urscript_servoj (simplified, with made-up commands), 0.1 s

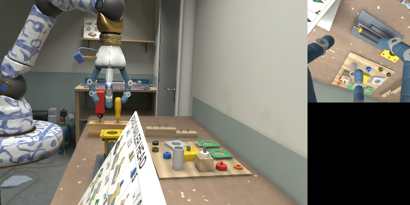R joints -1 24 -49 89 18 76 -141, 431 -267 275, -1 0 -100, 0 100 0, 79, tips 0 -53 147, 39 22 147, -39 22 147. Torso joints 573. Base. Camera 455 -981 400, 14 97 -18, 99 -14 3
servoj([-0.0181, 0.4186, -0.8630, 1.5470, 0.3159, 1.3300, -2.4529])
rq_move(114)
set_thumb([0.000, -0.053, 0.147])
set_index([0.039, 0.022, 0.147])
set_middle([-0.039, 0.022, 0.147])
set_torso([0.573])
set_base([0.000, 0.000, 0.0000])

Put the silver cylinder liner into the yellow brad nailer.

servoj([-0.0383, 0.5358, -0.8360, 1.4811, 0.4025, 1.3020, -2.4167])
rq_move(146)
set_thumb([0.000, -0.044, 0.147])
set_index([0.031, 0.018, 0.147])
set_middle([-0.031, 0.018, 0.147])
